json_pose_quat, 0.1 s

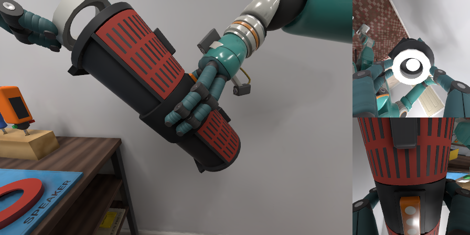R 412 -45 1006, -1 71 -70, -100 -1 0, 104, tips 0 -61 146, 12 60 147, -12 60 147. L 407 79 1137, 1 -70 -72, 67 -52 52, 74, tips 0 47 145, 12 -44 147, -12 -45 147. Base. Head -9 23. Camera 200 -15 1078, 91 -15 -39, -16 -99 0
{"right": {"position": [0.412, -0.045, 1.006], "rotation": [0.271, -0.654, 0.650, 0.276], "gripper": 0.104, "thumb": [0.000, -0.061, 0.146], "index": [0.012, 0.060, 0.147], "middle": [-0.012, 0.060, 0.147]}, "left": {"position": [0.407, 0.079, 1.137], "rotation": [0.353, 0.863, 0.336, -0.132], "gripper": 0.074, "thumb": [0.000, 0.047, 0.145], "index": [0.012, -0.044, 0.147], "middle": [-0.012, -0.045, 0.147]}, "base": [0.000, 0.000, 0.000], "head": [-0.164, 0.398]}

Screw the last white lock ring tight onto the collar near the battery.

{"right": {"position": [0.411, -0.046, 1.009], "gripper": 0.089, "thumb": [0.000, -0.025, 0.145], "index": [0.012, 0.027, 0.147], "middle": [-0.012, 0.028, 0.147]}, "left": {"position": [0.410, 0.072, 1.134], "rotation": [0.337, 0.869, 0.339, -0.127], "gripper": 0.059, "thumb": [0.000, 0.030, 0.144], "index": [0.012, -0.030, 0.146], "middle": [-0.012, -0.032, 0.146]}}
